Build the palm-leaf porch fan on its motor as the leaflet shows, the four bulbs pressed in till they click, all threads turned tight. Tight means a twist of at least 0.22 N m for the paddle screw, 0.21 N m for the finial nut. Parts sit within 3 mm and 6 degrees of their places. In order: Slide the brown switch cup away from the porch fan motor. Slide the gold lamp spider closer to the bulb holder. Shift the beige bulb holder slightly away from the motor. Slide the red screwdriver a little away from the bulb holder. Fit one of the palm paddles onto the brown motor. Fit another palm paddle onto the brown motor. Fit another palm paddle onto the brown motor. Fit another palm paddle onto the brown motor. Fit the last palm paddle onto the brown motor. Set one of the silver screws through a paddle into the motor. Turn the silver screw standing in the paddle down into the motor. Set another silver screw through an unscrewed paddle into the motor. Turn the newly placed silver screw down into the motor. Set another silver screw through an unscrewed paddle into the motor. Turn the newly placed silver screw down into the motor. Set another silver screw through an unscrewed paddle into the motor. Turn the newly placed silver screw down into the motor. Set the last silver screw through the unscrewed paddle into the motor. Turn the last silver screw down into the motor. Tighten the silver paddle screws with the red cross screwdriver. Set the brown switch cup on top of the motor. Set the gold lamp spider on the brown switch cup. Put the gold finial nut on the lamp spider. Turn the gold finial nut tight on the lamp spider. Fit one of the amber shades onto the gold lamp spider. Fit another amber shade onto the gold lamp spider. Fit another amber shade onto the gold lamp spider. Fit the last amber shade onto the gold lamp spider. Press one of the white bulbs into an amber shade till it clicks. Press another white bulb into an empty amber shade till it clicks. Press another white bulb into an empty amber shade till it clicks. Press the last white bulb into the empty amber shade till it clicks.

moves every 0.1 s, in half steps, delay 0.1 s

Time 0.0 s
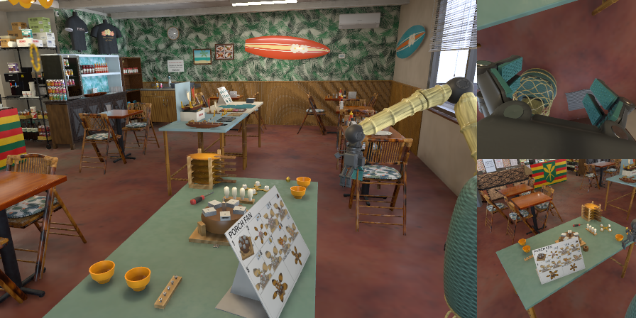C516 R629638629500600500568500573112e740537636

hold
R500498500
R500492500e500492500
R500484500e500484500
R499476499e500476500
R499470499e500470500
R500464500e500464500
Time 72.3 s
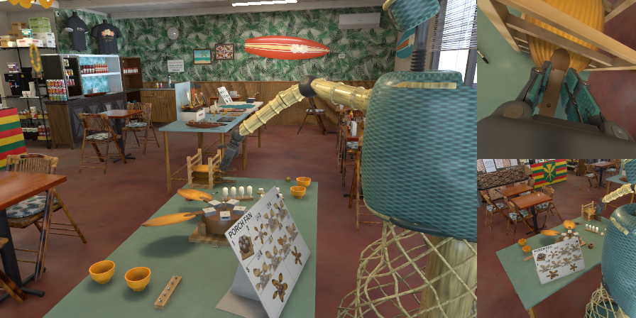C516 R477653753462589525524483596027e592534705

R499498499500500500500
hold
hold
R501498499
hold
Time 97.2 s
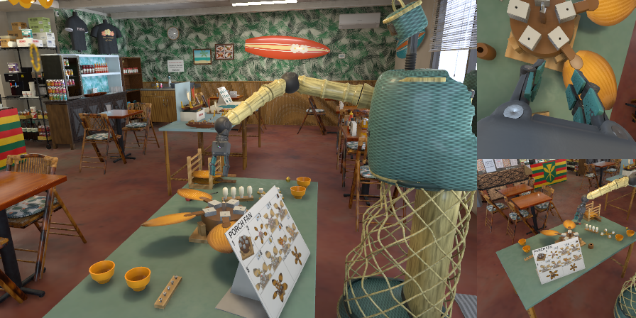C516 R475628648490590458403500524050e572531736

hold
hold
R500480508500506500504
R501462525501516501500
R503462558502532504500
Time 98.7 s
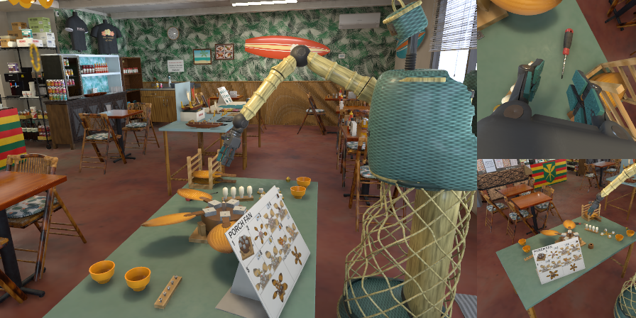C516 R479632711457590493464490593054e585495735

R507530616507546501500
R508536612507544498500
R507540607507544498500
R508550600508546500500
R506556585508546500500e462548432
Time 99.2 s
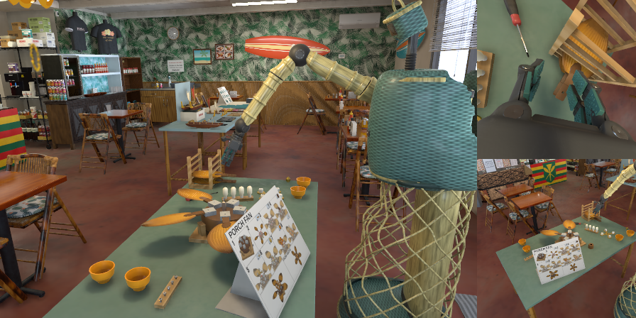C516 R481642742458590515506486599054e580497721

R503558555507536498500
R500552530504520498500
R499542513503510500500
R497526503
R497512500
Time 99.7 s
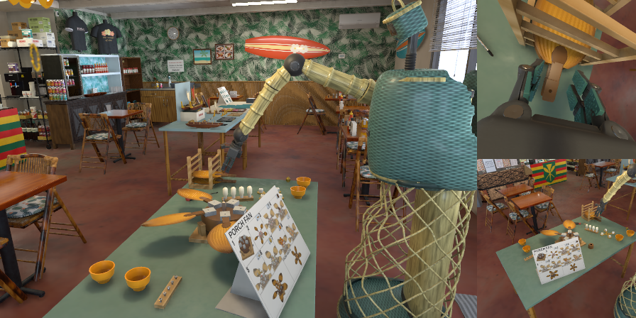C516 R481654751463589525524483596054e574508714

hold
hold
R500500497
hold
R496506502
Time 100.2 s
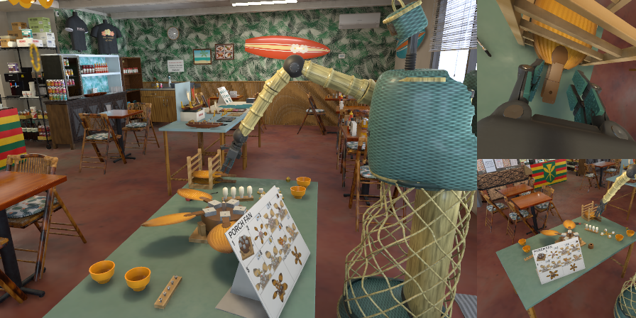C516 R481654751463589526524483596054e574509714

R492516506
R486526509499498499500
R485532510
R489528509500500500500
R493522504
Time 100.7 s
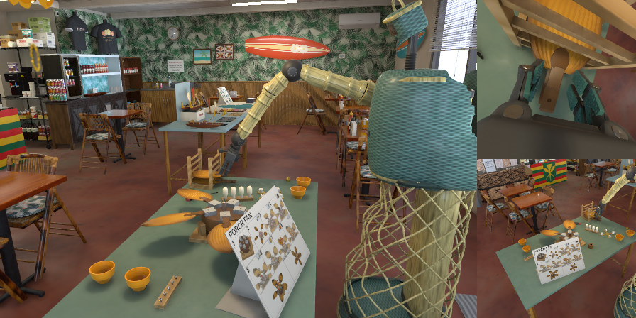C516 R477661753463590525523483596054e572516718

hold
R500502500
hold
R500500500500500500460
R500500500500500500460
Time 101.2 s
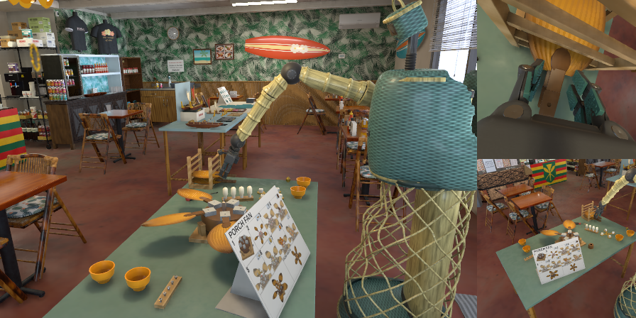C516 R477662753463589525523483596050e571518718

R500498500500500500460
R500498500500500500471
hold
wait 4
R500496500
hold
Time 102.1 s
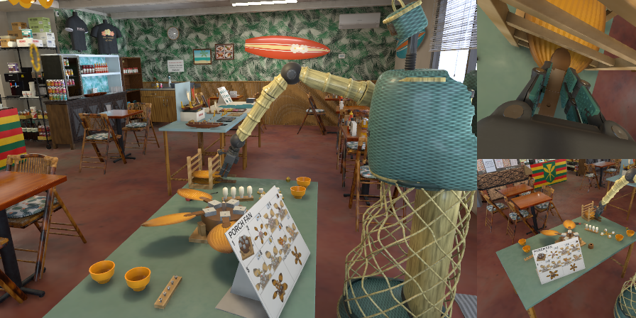C516 R477662753463590525523483596027e571518718

hold
hold
hold
Re495502473
hold
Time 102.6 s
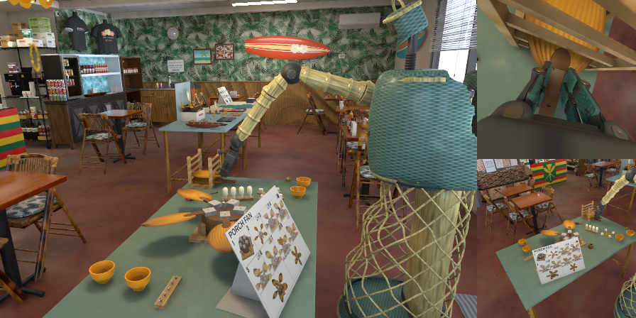C516 R477662753463590525523483596027e571518717

R501498499501500501500e496502469
Re495504468
Re495504470
Re495504473
R500498500
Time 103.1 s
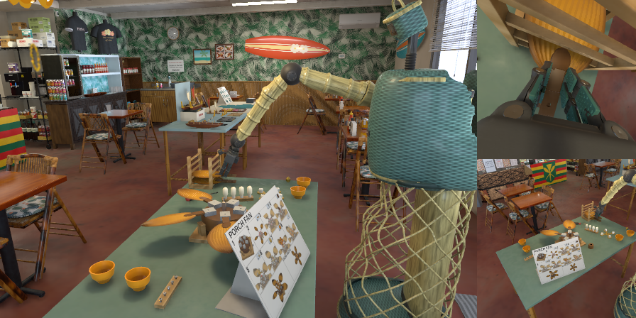C516 R477662753463590525523483596027e570519710

Re496506472
hold
Re498506470
hold
Re496508472
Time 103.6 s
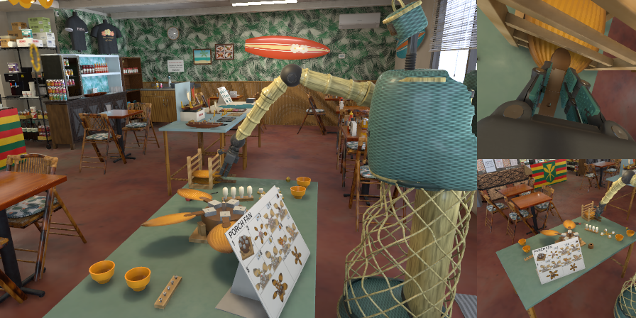C516 R477662753463590525523483596027e569520704

R501500501501500501500
Re496510472
Re497510468
Re497510468
Re499510469
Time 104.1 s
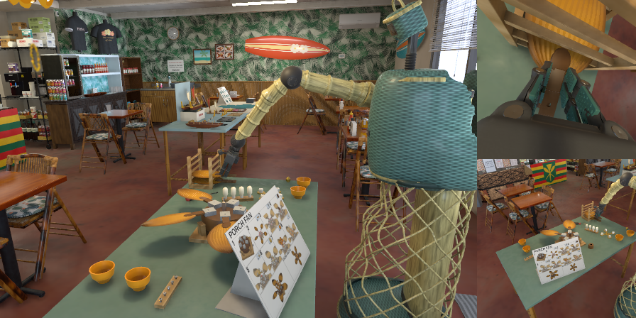C516 R477662753463590525523483596027e568523696

Re499512466
Re497518462
Re499518460
Re499522458
R500498500e498526455
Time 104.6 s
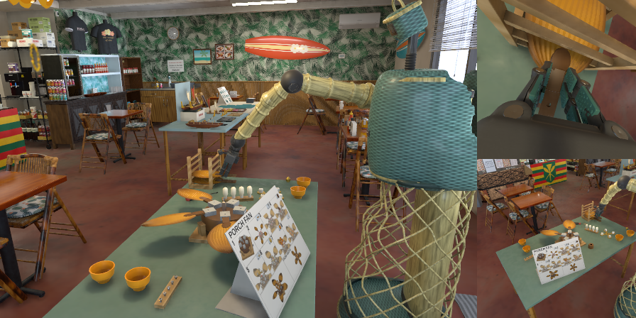C516 R477662753463590525523483596027e567528686

R506496500e502516463
R520492496e505482494
R541488492e511440527
R572492485500502500500e517412555
R595496477e524402577
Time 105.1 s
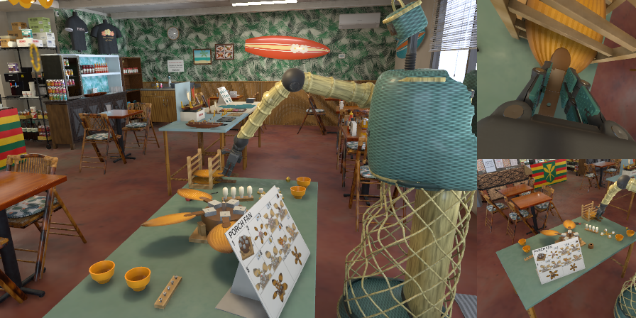C516 R486661752463589526524482596027e570520687

R605498472
R607498474
R609500471
R608498469
R601492471
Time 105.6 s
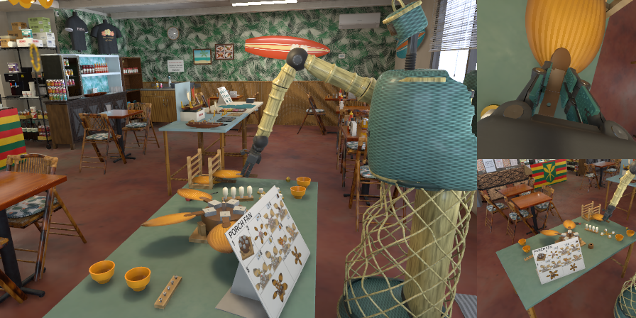C516 R515661744463589526524483596027e580498722

R587484474
R555466483500506500500
R524454486497518500500
R502458469497530500500e503464409
R491466451499538501500e495478403
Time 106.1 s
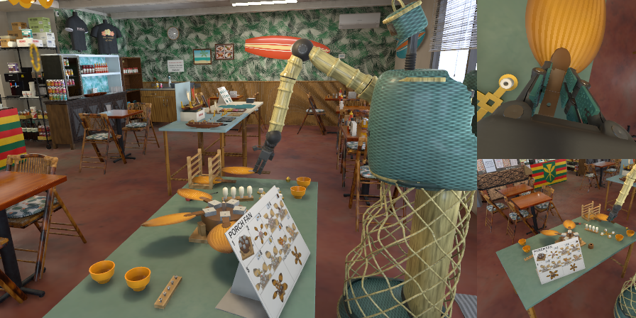C516 R527652738466590528536485592027e586487720

R484472438499542501500e498486435
R480476424497542503500e501496499
R479478412497542503500e499504516
R477478396494546503500e492510482
R470478379496550504500
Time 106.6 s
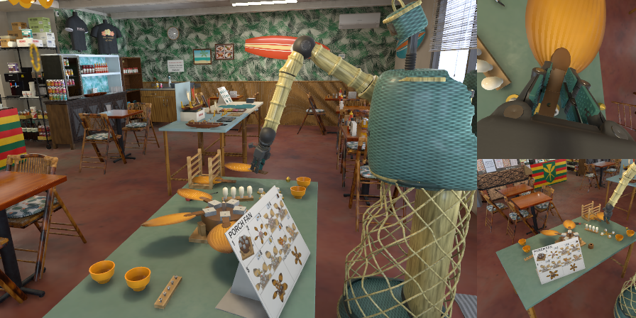C516 R522646716479590537571488570027e585486712

R470478374497554506500
R472480375497560506500e481526438
R473480379497564506500e479530431
R473480379499564507500e481534430
R470480374499560507500e478542447
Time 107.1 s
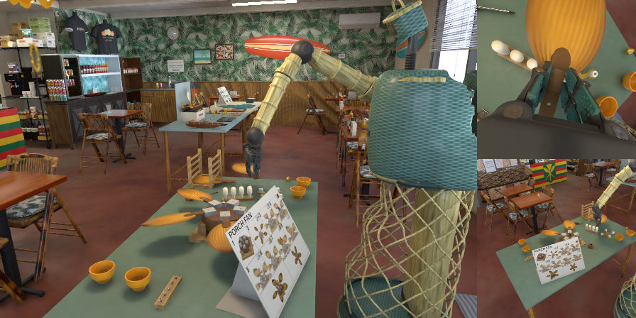C516 R515640682499591542598493519027e580494696

R472484375499556507500e476552461
R472490378502558507500e468570478
R472498381502560507500e463588487
R475516398502558507500e464594488
R482536420502554507500e467598491
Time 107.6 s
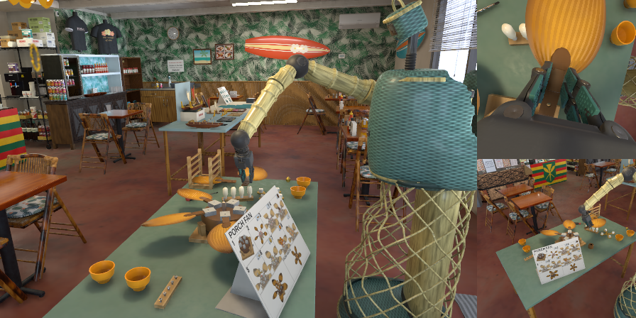C516 R507638649517591538593498463027e571514689

R487544452502536504500e475586504
R494544480500514503500e482562502
R496540493
R496532493501500501500
R497520494
